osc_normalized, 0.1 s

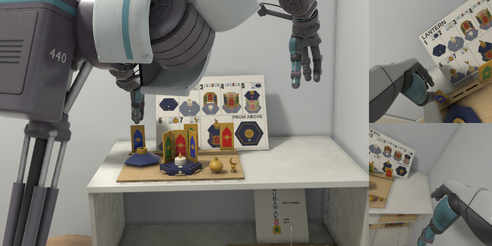R 664 -258 328, 0 0 -100, 100 0 0, 119, tips 21 -14 152, 30 130 154, 6 130 154. L 780 376 155, 8 4 -100, -88 -46 -8, 17, tips 21 -39 153, 30 -77 154, 6 -77 155. Base. Camera -665 -644 513, 85 49 -21, 49 -87 -4

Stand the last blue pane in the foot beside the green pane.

[0.000, 0.000, 0.000, 0.000, 0.000, 0.000, -1.00, 0.000, 0.000, 0.000, 0.000, 0.000, 0.000, 0.000, 0.000, 0.000, 0.000, 0.000, -0.033, 0.000, 0.000, 0.000, 0.71, 0.000, 0.000, 0.000, 0.000, 0.000, 0.000, 0.000, 0.000, 0.000, 0.000, 0.000, 0.000]
